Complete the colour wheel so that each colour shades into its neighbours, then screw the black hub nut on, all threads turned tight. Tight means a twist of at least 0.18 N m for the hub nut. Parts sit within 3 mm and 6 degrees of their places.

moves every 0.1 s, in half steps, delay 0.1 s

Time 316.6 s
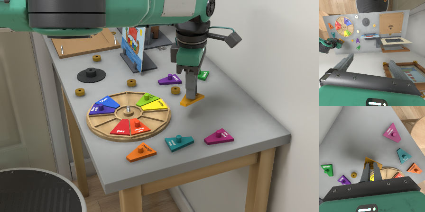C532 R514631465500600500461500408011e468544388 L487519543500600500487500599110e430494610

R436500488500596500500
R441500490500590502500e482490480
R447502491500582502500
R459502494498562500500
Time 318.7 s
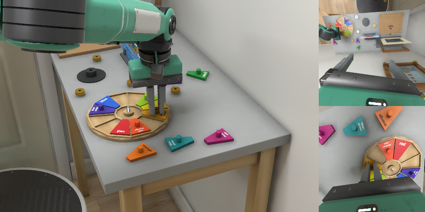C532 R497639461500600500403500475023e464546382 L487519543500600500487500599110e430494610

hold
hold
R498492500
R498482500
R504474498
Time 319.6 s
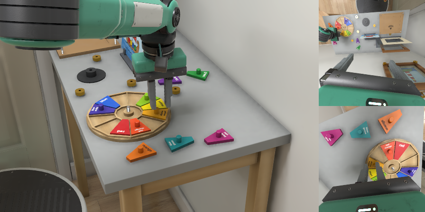C532 R502633458501600500403501475023e462543380 L487519543500600500487500599110e430494610

R591498442
R595498442
R587498447
R570496459
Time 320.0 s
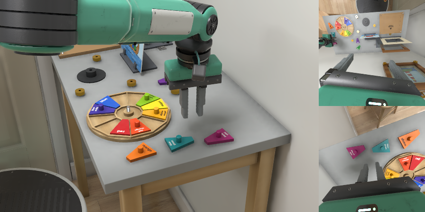C532 R522634446500600500403500476023e463547381 L487519543500600500487500599110e430494610

R547496471e511502513
R525498485
R510496495
hold
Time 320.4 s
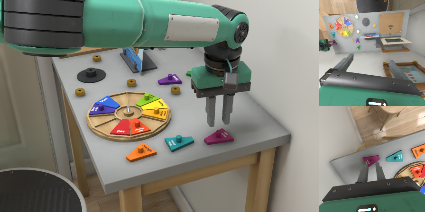C532 R531634440500600500403500476023e464547382 L487519543500600500487500599110e430494610

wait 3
R496498502
hold
R496498502
hold
R498498502
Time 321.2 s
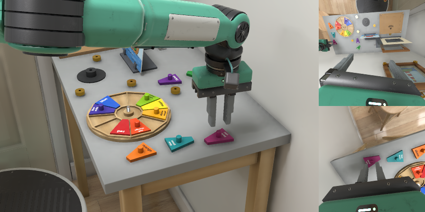C532 R531633441500600500403500476023e464547382 L487519543500600500487500599110e430494610

hold
R498502502
R498524500
R498544500
R498540500
R500520500
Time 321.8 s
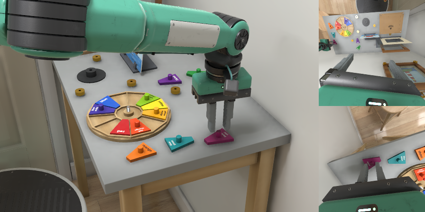C532 R531640441500600500403500476023e466550383 L487519543500600500487500599110e430494610

hold
R498498500
hold
hold
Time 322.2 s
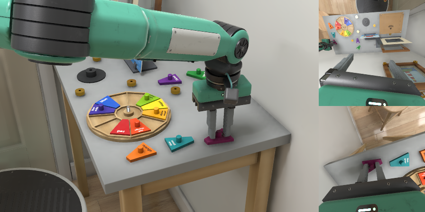C532 R531641440500600500403500476023e466550383 L487519543500600500487500599110e430494610

R498498500500500500477
hold
hold
hold
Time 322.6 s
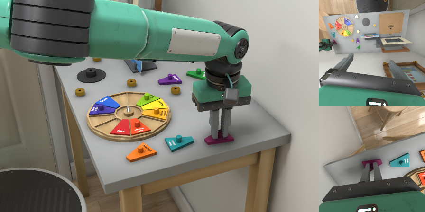C532 R531641440500600500403500476011e466550383 L487519543500600500487500599110e430494610

R498494502
R498478502
R496458502
R490448503500490500500
R482450504500476500500
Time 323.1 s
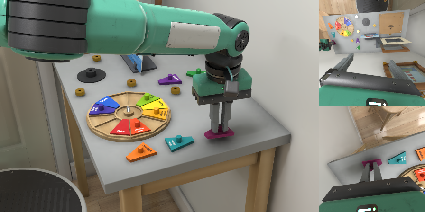C532 R531635441501600500404500474011e464548382 L487519543500600500487500599110e430494610

R470468505500456500500e489486491
R463488508500440500500
R453498509500424500500
R449498509500416500500
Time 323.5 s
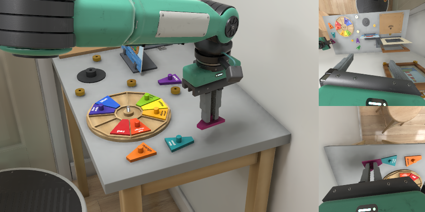C532 R523631442501600500422500437011e461546378 L487519543500600500487500599110e430494610

R447498510500414500500e486502485
R447498510500414500500e484500484
R447498510500412500500e484502484
R445500512500412500500e486506485
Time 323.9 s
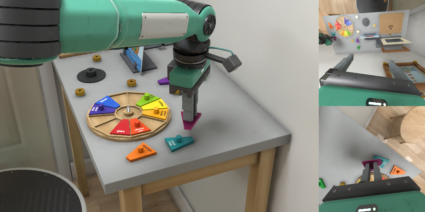C532 R513631444500600500475500403011e457547374 L487519543500600500487500599110e430494610

R447500511500412500500e489504489
R447498510500414500500e489500491
R447498510500414500500
R447498510500412500500
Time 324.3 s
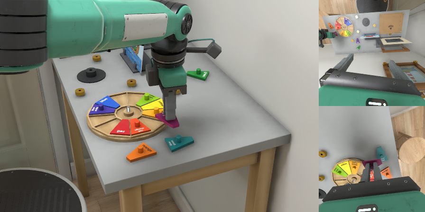C532 R502631445500600500537500407011e453547370 L487519543500600500487500599110e430494610

R447498511500412500500
R447498511500412500500
R447498510500412500500e491498495
R447498510500412500500
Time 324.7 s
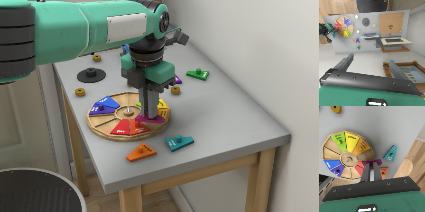C532 R490631448500600500589500455011e450548368 L487519543500600500487500599110e430494610

R447498511500414500500
R447500511500414500500
R447498510498412500500e496498496
R447498510498414500500e496496496
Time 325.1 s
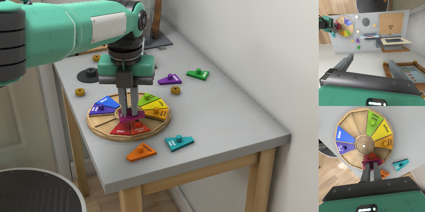C532 R480631449500600500600500509011e448549366 L487519543500600500487500599110e430494610

R451500509500420500500e496498498
R457502508500428500500e498502500
R469502507500446500500
R478504504500466502500
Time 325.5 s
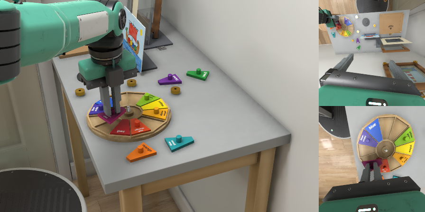C532 R471631451501600500583499557011e447548365 L487519543500600500487500599110e430494610

R488502503500484502500
hold
hold
hold
R498518502500502498500
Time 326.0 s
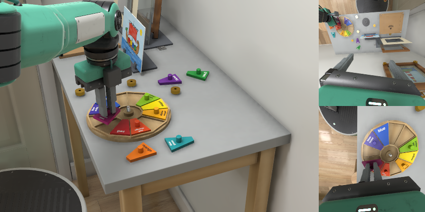C532 R470632451500600500578500562011e447549365 L487519543500600500487500599110e430494610

R496534504
R496532502
R498518502
R500508502
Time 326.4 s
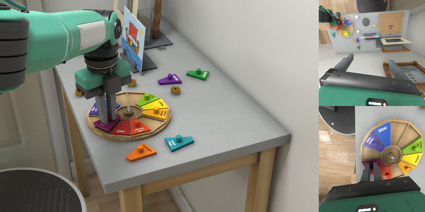C532 R470638451500600500579500562011e449551366 L487519543500600500487500599110e430494610

R500504502
hold
hold
hold
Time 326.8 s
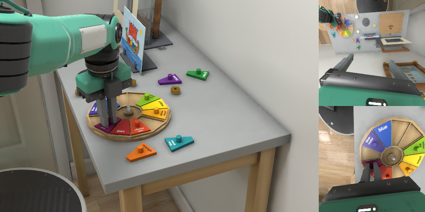C532 R470639451500600500579500562011e449552366 L487519543500600500487500599110e430494610

R498498500498500500512
hold
hold
hold
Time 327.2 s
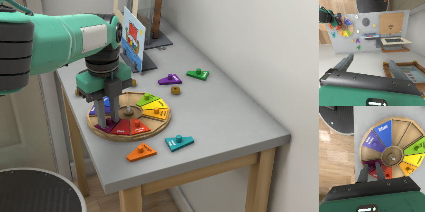C532 R470639451500600499579500562023e449551367 L487519543500600500487500599110e430494610

R498492502
R496482502
R502474496
R512470483e480488486
R528476463e467492475
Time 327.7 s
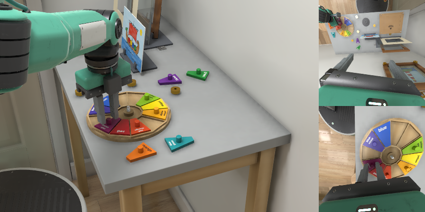C532 R471635451500600499579500562023e447550365 L487519543500600500487500599110e430494610

R546486439502502500500e455504470
R558496424
R564498419
R555500432
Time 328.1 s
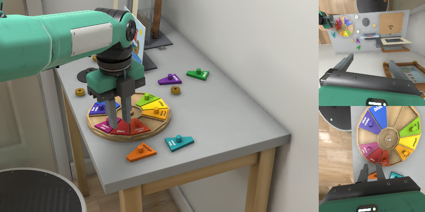C532 R481633437500600500579500561023e437552358 L487519543500600500487500599110e430494610

R537498452
R519498474
hold
R500498500
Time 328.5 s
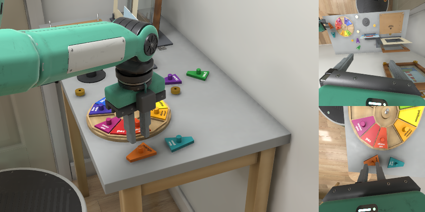C532 R489633428500600500579500561023e434553356 L487519543500600500487500599110e430494610

hold
hold
R500522502
R500544502e517520508
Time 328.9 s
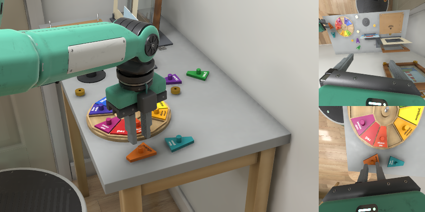C532 R489636428500600500579500561023e435554357 L487519543500600500487500599110e430494610

R500540502
R498520500
hold
hold
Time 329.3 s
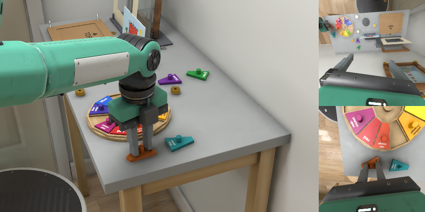C532 R489641428500600500579500561023e436556357 L487519543500600500487500599110e430494610

R498498502
hold
hold
hold
R498496502500500500477
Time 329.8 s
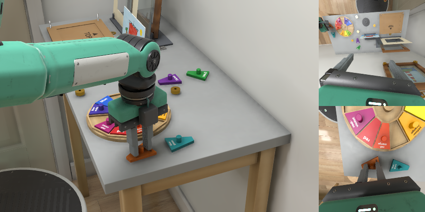C532 R489641428500600500579500561023e436556357 L487519543500600500487500599110e430494610

hold
R498498500
hold
R498488500
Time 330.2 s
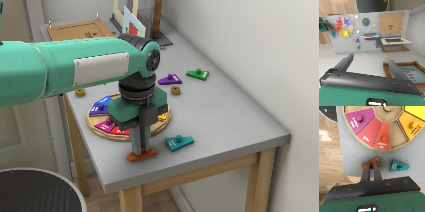C532 R489641428500600500579500561010e436556357 L487519543500600500487500599110e430494610

R496468502
R497452506500506500500
R497448512500516500500
R502460524498534500500
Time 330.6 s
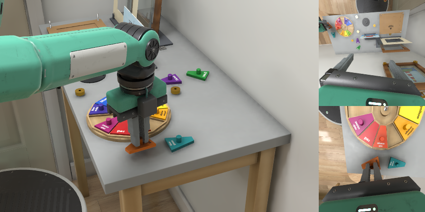C532 R489633429500600500582500557010e435555356 L487519543500600500487500599110e430494610

R506480538498554500500
R507494548500572500500e545484530
R508498556500582500500e552484535
R506496560500588500500e554486539
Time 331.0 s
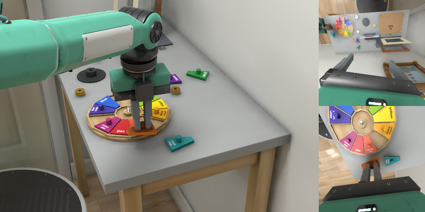C532 R491631438500600499599500512010e443552362 L487519543500600500487500599110e430494610

R506498560500590498500e552490539
R506500558502586498500e548490541
R507500552502580498500
R506500542500564500500
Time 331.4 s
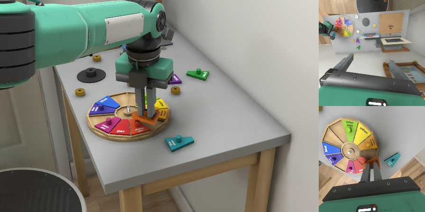C532 R493631451500600500585499447010e453549369 L487519543500600500487500599110e430494610

R503502530500546500500
R500502518500526500500
hold
R498498502500502498500
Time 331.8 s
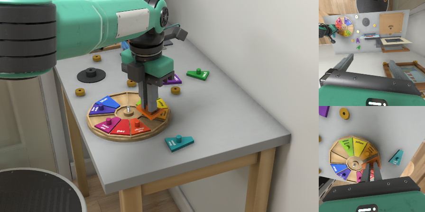C532 R493632454500600500575500434010e456549373 L487519543500600500487500599110e430494610

hold
R498498500500500500500
R498510500
R500530500
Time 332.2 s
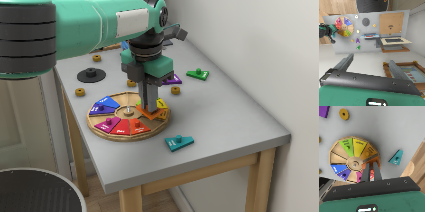C532 R493632454500600500575500434010e456550373 L487519543500600500487500599110e430494610

R500538500
R500528500500502500500
R500514500
R498506502
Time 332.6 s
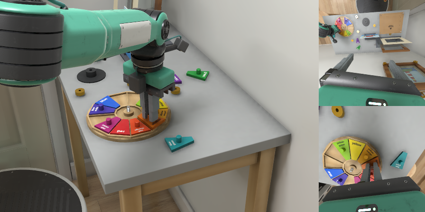C532 R494639454500600500575500433010e457553373 L487519543500600500487500599110e430494610

hold
hold
hold
R498500500500500500512
hold
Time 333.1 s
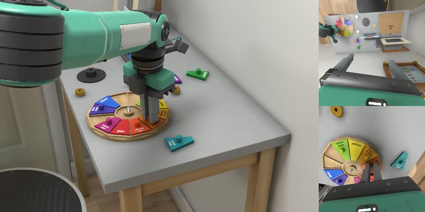C532 R493639454500600500575500433012e457553373 L487519543500600500487500599110e430494610

hold
hold
R498490502
R498480502
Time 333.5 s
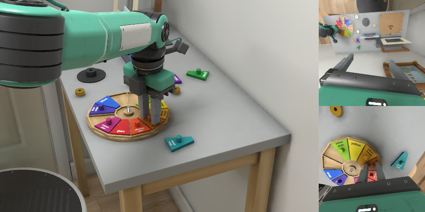C532 R494639454500600500575500433022e457553373 L487519543500600500487500599110e430494610

R514472482500502498500e489486491
R541470450500506500500e478488482
R565476425500510500500e473496477
R572488418500512500500e478504480
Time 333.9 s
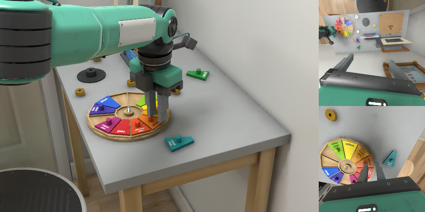C532 R501634445500600500572500430022e453551370 L487519543500600500487500599110e430494610

R558494436500510500500
R527498469
R505496493
hold
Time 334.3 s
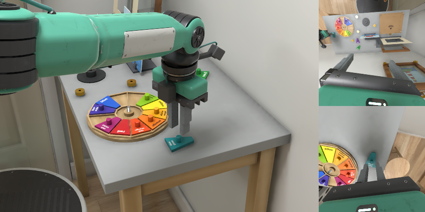C532 R509634436500600500569500427022e451551368 L487519543500600500487500599110e430494610

hold
R498524502
R498546504
R498540504
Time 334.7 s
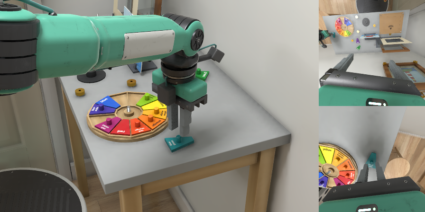C532 R509638436500600500569500427022e452553368 L487519543500600500487500599110e430494610

R498518502
R498504500
hold
R498498502
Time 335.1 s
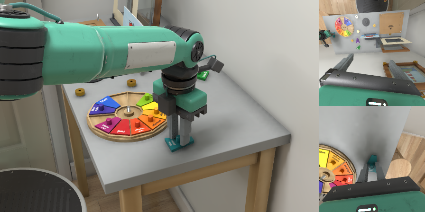C532 R509641436500600500569500427022e453554369 L487519543500600500487500599110e430494610

hold
R498498502500500498477
hold
hold
hold
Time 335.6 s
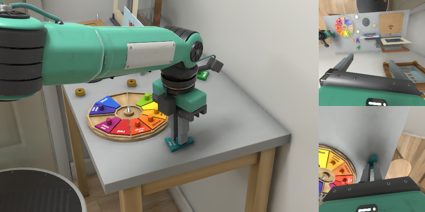C532 R509641437501600500569499427011e452554369 L487519543500600500487500599110e430494610

R498494502
R498478502
R496460502500502500500
R489450511500510500500
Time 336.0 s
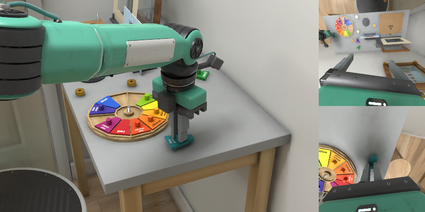C532 R509637437501600500568499427011e452553368 L487519543500600500487500599110e430494610

R480452522500520500500e503480506
R466470540500538502500e511482513
R454488557500556500500e518484518
R441498570498570500500
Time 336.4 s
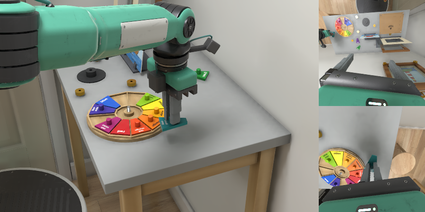C532 R503631444501600500547500412011e453549370 L487519543500600500487500599110e430494610

R438498577500578500500
R436498581500580500500
R434498581500582500500
R434500579500582500500
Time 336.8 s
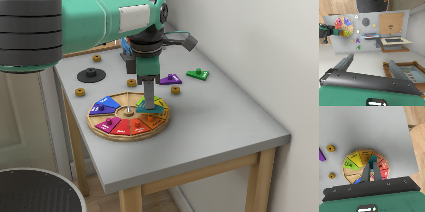C532 R490631461501600499492499400011e460548377 L487519543500600500487500599110e430494610

R436500577502580500500e544490556
R439500573502574500500
R446502566500568500500
R459504548500550500500
